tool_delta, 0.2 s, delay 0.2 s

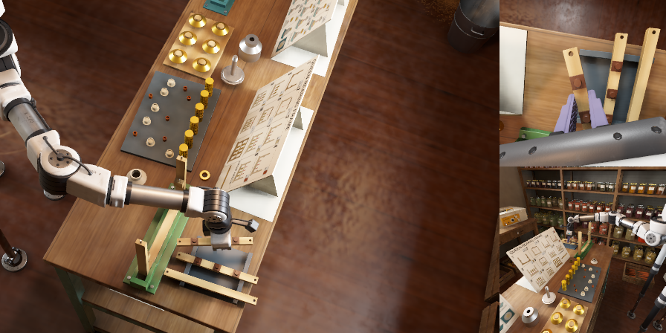R 112 1525 606, 18 98 0, 5 -1 -100, 19. Base. Camera 2404, 10 87 48, 99 -12 0

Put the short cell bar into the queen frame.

R475489488509500451491 B500500500
